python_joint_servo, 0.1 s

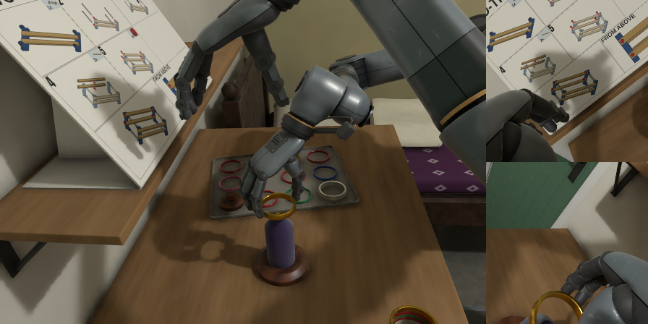R joints 72 23 -62 104 46 -81 57, 529 156 173, 0 1 -100, 85 53 0, 65, tips 16 6 123, 27 87 124, 6 87 124, -16 82 121. L joints 73 77 -27 109 82 -101 45, 557 266 431, 0 0 -100, -100 0 0, 96, tips 17 13 122, 29 -106 123, 6 -107 125, -18 -107 121. Torso joints 589. Camera 452 714 617, 20 -83 -53, -98 -16 -11
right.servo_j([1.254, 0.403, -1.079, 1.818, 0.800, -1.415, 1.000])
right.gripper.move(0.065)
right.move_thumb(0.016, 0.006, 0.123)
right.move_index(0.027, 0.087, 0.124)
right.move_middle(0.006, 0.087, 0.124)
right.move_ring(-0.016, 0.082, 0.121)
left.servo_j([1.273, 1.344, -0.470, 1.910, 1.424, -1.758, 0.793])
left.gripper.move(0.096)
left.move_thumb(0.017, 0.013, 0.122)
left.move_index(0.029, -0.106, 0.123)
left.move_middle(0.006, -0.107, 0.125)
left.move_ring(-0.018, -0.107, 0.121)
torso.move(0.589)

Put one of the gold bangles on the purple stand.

right.servo_j([1.210, 0.404, -1.116, 1.819, 0.751, -1.379, 1.009])
right.gripper.move(0.050)
right.move_thumb(0.017, 0.012, 0.123)
right.move_index(0.027, 0.082, 0.124)
right.move_middle(0.006, 0.086, 0.124)
right.move_ring(-0.016, 0.081, 0.121)
